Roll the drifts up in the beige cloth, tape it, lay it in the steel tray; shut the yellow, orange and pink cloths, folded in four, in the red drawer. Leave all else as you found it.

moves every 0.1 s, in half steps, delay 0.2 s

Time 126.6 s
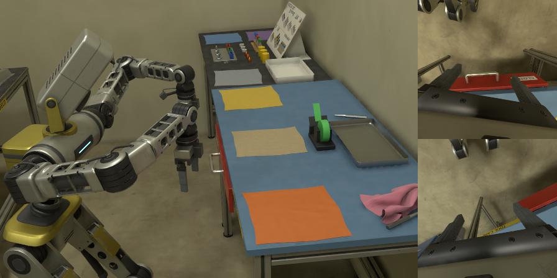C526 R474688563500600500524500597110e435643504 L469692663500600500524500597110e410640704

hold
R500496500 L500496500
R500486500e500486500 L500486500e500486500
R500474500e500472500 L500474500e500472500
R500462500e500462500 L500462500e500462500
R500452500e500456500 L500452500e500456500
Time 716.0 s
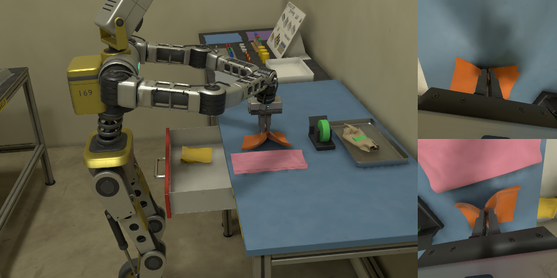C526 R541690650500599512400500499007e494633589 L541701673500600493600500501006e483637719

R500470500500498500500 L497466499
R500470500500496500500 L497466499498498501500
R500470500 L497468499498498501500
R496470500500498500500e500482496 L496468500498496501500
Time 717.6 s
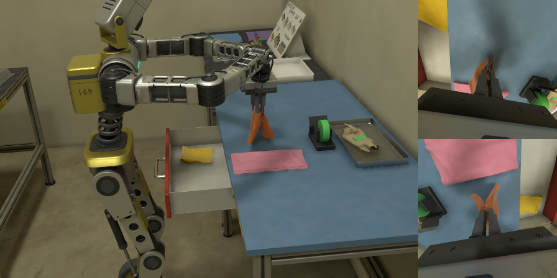C526 R536671649499599512400500493007e494624584 L534679672501599490600500507006e482628728

hold
hold
hold
R488500497 L488500497
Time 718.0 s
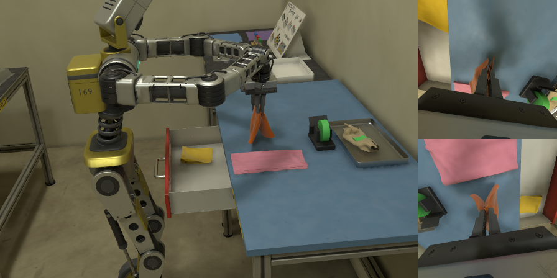C526 R536671649499599512400500493007e494624584 L534680672501599490600500507006e482628728

R473500495 L473500495
R459500493 L460500494
R452500492 L453500493e494498525
R449502491e491498467 L449500491e492496526
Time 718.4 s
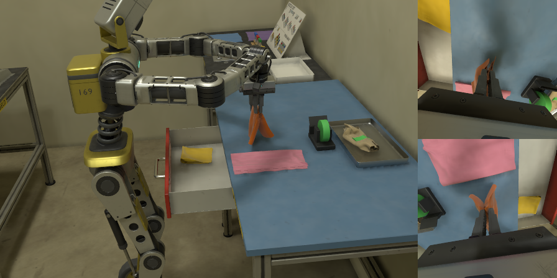C526 R532671648499599512400500493007e493624580 L531680671501599490600500507006e482629731

R449500491 L449500491
R449500491 L449500491
R447502491 L449502491
R449502491 L449502491
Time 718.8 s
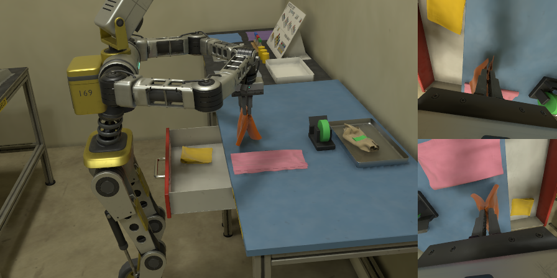C526 R523671646499599512400500493007e491624575 L521680669501599490600499507006e480629735

R449502491 L447502491
R448504493 L448504493
R448504493 L450506492500500500500
R451506494 L450508492499500498500
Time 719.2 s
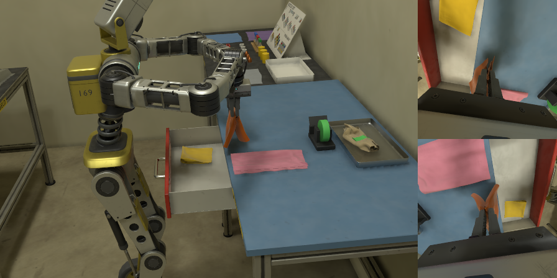C526 R512671644499599512400500493007e489625569 L510680667501599490600499507006e479630738

R451508494 L451508494e494502511
R451510494 L451508494499500498500e496496511
R451512494e493500486 L451510494501500497500e497500508
R453514493 L454514495501500497500
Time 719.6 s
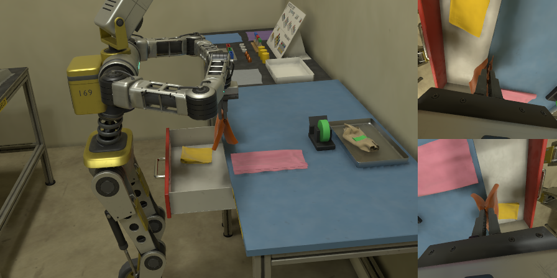C526 R499673643499599512400500493007e487626565 L498682666503599489600498507006e478630741

R461518496 L461518496
R477532498 L476532496499500498500
R491546500 L490546498
R497552499 L498552501501500497500
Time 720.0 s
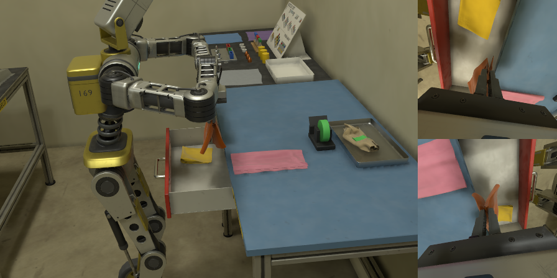C526 R490676642499599512400500493007e486628563 L489685664505599490600496507006e477633741

R499552498 L500552500
R502550499 L500552500500500496500
R504550500499500498500 L503552501
R510550502 L510548502500500496500
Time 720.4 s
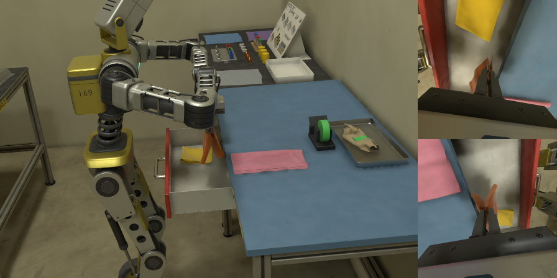C526 R490687641499599512400500493007e485634563 L488696664506599490600494507006e476639741

R519548502501500497500 L518546500501500493500
R522542501500500496500 L521542501
R522536501 L521536501500502496500
R519526502501500497500 L516526501
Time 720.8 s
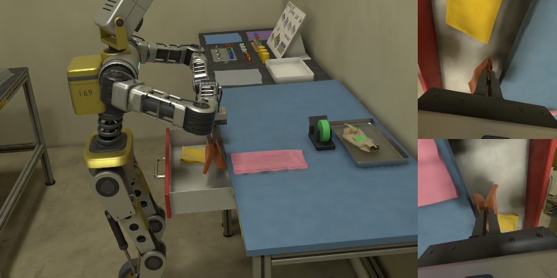C526 R492698642500599512400501493007e485639563 L491707664510599491599490507006e475644740

R513520500501500497500 L512518501498500496500
R508510498 L506510499
hold
hold
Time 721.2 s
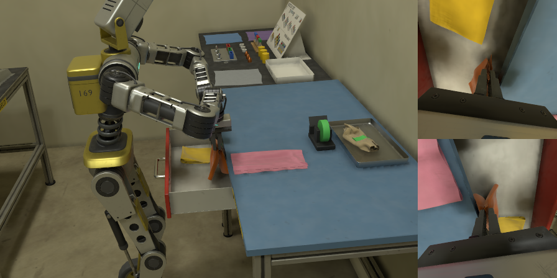C526 R496703642502599512400503493007e484640564 L494712665512599490599488507006e475645740

hold
hold
R498506501 L498506501
R496514502 L496514500
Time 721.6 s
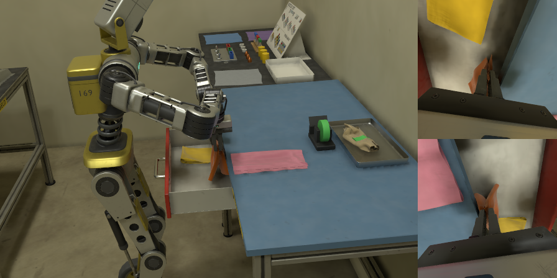C526 R496703642502599512400503493007e484641564 L494712665513599490599488507006e474646740

R494522501 L494522501
R488526499e498506501 L491524500
R484526499501500502500 L484524499
R479522499499500503500 L479524499
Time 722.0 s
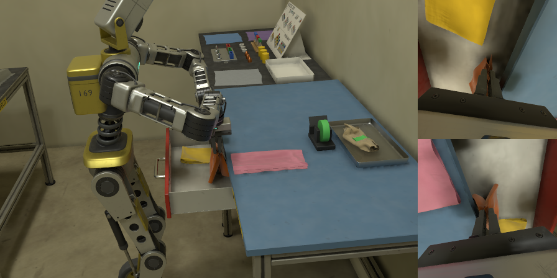C526 R495708642502599512400503493007e484642564 L493716665513599490599488507006e474648740

R475520498500500504500 L477520498
R475518498500500504500 L475518498
R477518498 L475518498e500506496
R475518498500500504500 L475518498e500506496
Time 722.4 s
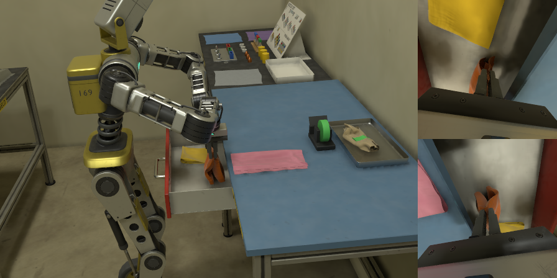C526 R490712641500599512400500493007e483644564 L488721664513599490599488507006e473651740

R475518498500500504500 L479516499e496510497
R475518498500500504500 L479516499
R477520498500500504500 L479516499
R477520498500500504500 L481516498501500502500
